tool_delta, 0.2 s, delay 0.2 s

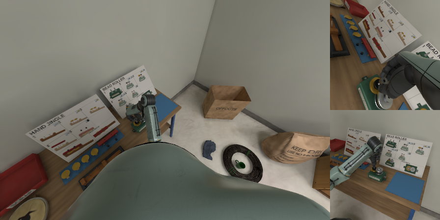R -220 720 408, 0 100 0, -98 0 20, 18, tips 19 37 148, 30 73 149, 8 73 150, -13 52 68. Camera 841, 0 82 57, 100 0 0

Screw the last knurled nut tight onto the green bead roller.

R500500507498499500485t501514496i499494498m500493497r500500500
